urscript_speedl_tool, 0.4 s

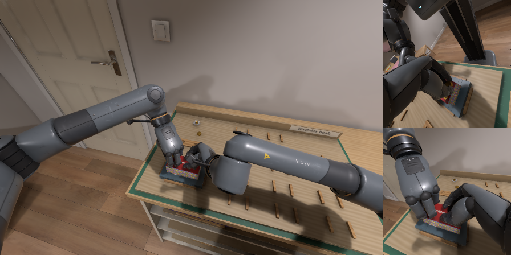R -12 465 325, -59 79 16, 26 0 96, 14, tips 17 32 124, 25 62 124, 6 62 124, -13 40 66. L -76 470 333, 0 100 0, -58 0 82, 11, tips 16 -32 123, 25 -60 125, 6 -60 124, -13 -42 56. Base. Camera 558, 0 68 73, 100 0 0

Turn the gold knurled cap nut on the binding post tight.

speedl(in_tool([0.000, 0.000, 0.000, 0.00, 0.00, 0.00]), a=5) # right
rq_move(215) # right
set_thumb([0.000, 0.000, 0.000]) # right
set_index([0.000, 0.000, 0.000]) # right
set_middle([0.000, 0.000, 0.000]) # right
set_ring([0.000, 0.000, 0.000]) # right
speedl(in_tool([0.000, 0.001, 0.000, 0.00, 0.00, 0.16]), a=5) # left
rq_move(225) # left
set_thumb([-0.003, 0.037, 0.010]) # left
set_index([0.002, -0.023, 0.007]) # left
set_middle([0.000, -0.014, 0.005]) # left
set_ring([0.000, 0.000, 0.000]) # left
set_base([0.000, 0.000, 0.000])
